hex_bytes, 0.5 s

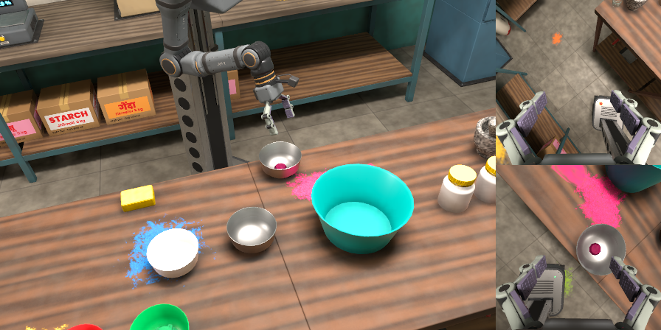R 48 794 1052, 30 91 -29, -48 -12 -87, 106. L 322 442 1545, 41 91 -8, -42 11 -90, 106. Camera 913, -5 67 74, 100 8 0

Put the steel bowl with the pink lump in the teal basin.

7D17F39C47FB7F87FE629800800800800800800000
